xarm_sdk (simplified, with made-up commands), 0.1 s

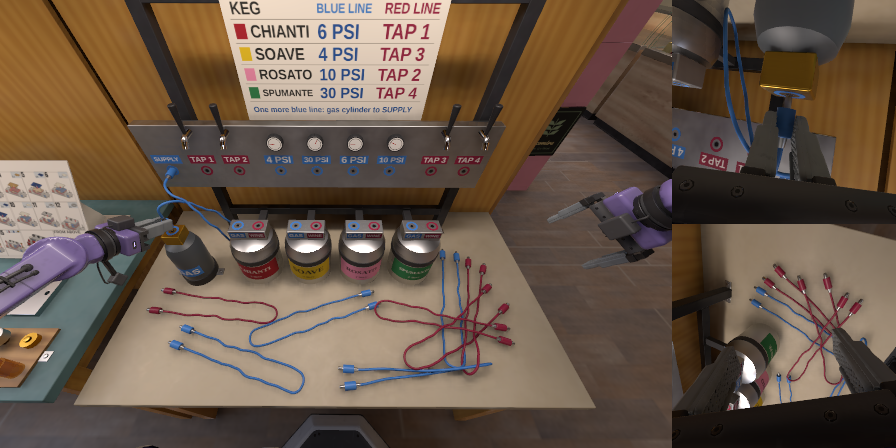R 456 -477 334, 31 14 -94, -85 -41 -34, 94. L 566 452 247, 83 -30 -47, 34 94 0, 17. Base. Head 1 48. Camera 129 1 739, 67 1 -74, 1 -100 0
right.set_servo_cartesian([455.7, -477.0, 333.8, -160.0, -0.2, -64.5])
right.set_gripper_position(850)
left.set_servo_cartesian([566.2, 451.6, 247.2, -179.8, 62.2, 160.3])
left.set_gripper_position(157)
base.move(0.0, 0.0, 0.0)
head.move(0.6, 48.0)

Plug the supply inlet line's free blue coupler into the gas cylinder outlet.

right.set_servo_cartesian([455.8, -477.2, 333.6, -160.0, -0.2, -64.5])
left.set_servo_cartesian([565.2, 451.6, 245.1, -179.8, 62.3, 160.2])
left.set_gripper_position(3)
